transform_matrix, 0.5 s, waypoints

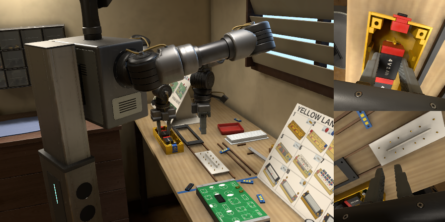R 374 -212 897, 0 1 -100, -66 -75 0, 19. L 403 63 801, 0 0 -100, 89 -45 0, 33. Base. Camera -565 -1069 1415, 62 71 -32, 74 -67 -6
right matrix: 0.753 -0.658 -0.002 0.374 -0.658 -0.753 0.005 -0.212 -0.005 -0.003 -1.000 0.897; gripper: 0.019
left matrix: 0.451 0.893 -0.001 0.403 0.893 -0.451 0.005 0.063 0.004 -0.003 -1.000 0.801; gripper: 0.033
base: 0.000 0.000 0.000

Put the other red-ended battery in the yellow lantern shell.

left matrix: 0.451 0.893 -0.001 0.403 0.893 -0.451 0.005 0.063 0.004 -0.003 -1.000 0.791; gripper: 0.000
